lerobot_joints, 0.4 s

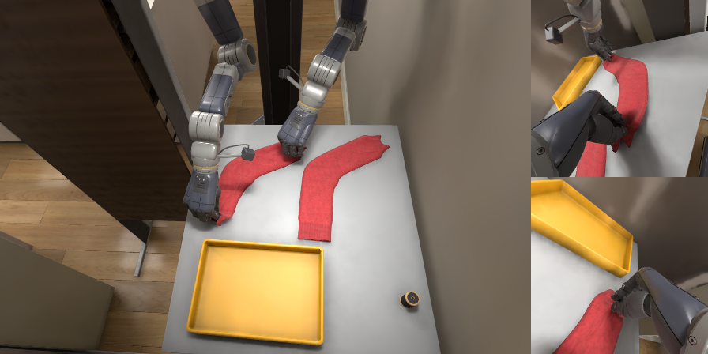R joints -37 30 46 76 -25 -58 6, 597 -175 26, 5 -1 -100, 97 -22 5, 0, tips 15 37 126, 21 52 126, 4 50 126, -13 48 122, -28 50 110. L joints -2 -3 -20 107 10 -68 -17, 397 27 27, 1 -1 -100, -78 62 -2, 0, tips 14 -36 125, 19 -51 126, 4 -50 126, -13 -47 122, -28 -49 109. Torso joints 619. Base. Camera 935 10 794, -50 -6 -86, -1 100 -6
{"right_j1.pos": -37.2, "right_j2.pos": 29.7, "right_j3.pos": 46.1, "right_j4.pos": 76.3, "right_j5.pos": -24.7, "right_j6.pos": -57.7, "right_j7.pos": 5.9, "right_grip.pos": 0, "right_thumb_x.pos": 14.5, "right_thumb_y.pos": 37.5, "right_thumb_z.pos": 126.2, "right_index_x.pos": 21.3, "right_index_y.pos": 51.7, "right_index_z.pos": 126.1, "right_middle_x.pos": 3.7, "right_middle_y.pos": 49.7, "right_middle_z.pos": 126.5, "right_ring_x.pos": -12.5, "right_ring_y.pos": 47.7, "right_ring_z.pos": 122.0, "right_little_x.pos": -27.5, "right_little_y.pos": 49.5, "right_little_z.pos": 109.7, "left_j1.pos": -2.5, "left_j2.pos": -2.7, "left_j3.pos": -19.8, "left_j4.pos": 106.6, "left_j5.pos": 9.9, "left_j6.pos": -67.6, "left_j7.pos": -17.2, "left_grip.pos": 0, "left_thumb_x.pos": 13.7, "left_thumb_y.pos": -36.2, "left_thumb_z.pos": 125.4, "left_index_x.pos": 19.5, "left_index_y.pos": -50.9, "left_index_z.pos": 125.7, "left_middle_x.pos": 3.9, "left_middle_y.pos": -49.7, "left_middle_z.pos": 125.7, "left_ring_x.pos": -12.5, "left_ring_y.pos": -47.1, "left_ring_z.pos": 122.0, "left_little_x.pos": -27.9, "left_little_y.pos": -49.3, "left_little_z.pos": 108.8, "t1.pos": 619.3, "forward.pos": 0.0, "left.pos": 0.0, "turn_left.pos": 0.0}

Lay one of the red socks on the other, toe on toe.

{"right_j1.pos": -40.2, "right_j2.pos": 38.4, "right_j3.pos": 44.1, "right_j4.pos": 78.5, "right_j5.pos": -31.9, "right_j6.pos": -66.8, "right_j7.pos": 8.1, "right_grip.pos": 0, "right_thumb_x.pos": 19.7, "right_thumb_y.pos": 77.8, "right_thumb_z.pos": 104.7, "right_index_x.pos": 18.8, "right_index_y.pos": 30.6, "right_index_z.pos": 116.1, "right_middle_x.pos": 5.4, "right_middle_y.pos": 36.6, "right_middle_z.pos": 119.5, "right_ring_x.pos": -12.5, "right_ring_y.pos": 47.4, "right_ring_z.pos": 122.0, "right_little_x.pos": -27.0, "right_little_y.pos": 49.0, "right_little_z.pos": 109.6, "left_j1.pos": 1.0, "left_j2.pos": 3.6, "left_j3.pos": -16.3, "left_j4.pos": 115.7, "left_j5.pos": 14.0, "left_j6.pos": -83.6, "left_j7.pos": -20.3, "left_grip.pos": 0, "left_thumb_x.pos": 20.2, "left_thumb_y.pos": -75.5, "left_thumb_z.pos": 105.6, "left_index_x.pos": 18.3, "left_index_y.pos": -28.3, "left_index_z.pos": 114.6, "left_middle_x.pos": 4.9, "left_middle_y.pos": -37.9, "left_middle_z.pos": 120.1, "left_ring_x.pos": -12.5, "left_ring_y.pos": -46.6, "left_ring_z.pos": 121.9, "left_little_x.pos": -27.8, "left_little_y.pos": -49.0, "left_little_z.pos": 108.7, "t1.pos": 619.6, "forward.pos": -0.2, "left.pos": 0.0, "turn_left.pos": 0.0}
